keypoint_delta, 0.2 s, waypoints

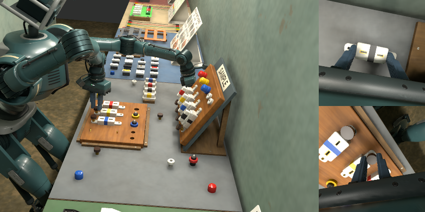R -204 736 1368, 0 100 0, -89 0 45, 22. L 236 771 1597, 36 93 -3, -8 0 -100, 68. Base. Camera 1595, 4 46 89, 100 -8 0

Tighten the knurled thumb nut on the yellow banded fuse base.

R499500500483500492520500512 L502499501497500508496501489 B501500500
